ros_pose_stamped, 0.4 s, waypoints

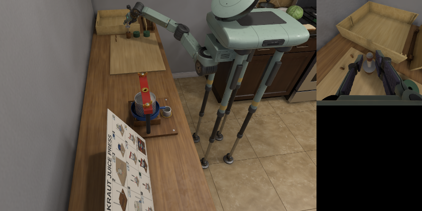R 700 -675 149, 37 -64 -67, -86 -50 0, 34. Base. Camera 709 1066 907, -11 -69 -71, -99 15 1
pose: {position: {x: 0.6998, y: -0.6749, z: 0.1491}, orientation: {x: 0.793, y: -0.456, z: 0.350, w: 0.203}}
gripper: {position: 0.0337}
base: {forward: 0.0000, left: 0.0000, turn_left: 0.000}

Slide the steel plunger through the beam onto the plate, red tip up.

pose: {position: {x: 0.6998, y: -0.6748, z: 0.1491}, orientation: {x: 0.795, y: -0.453, z: 0.350, w: 0.199}}
gripper: {position: 0.0000}
base: {forward: 0.0000, left: -0.0005, turn_left: 0.000}
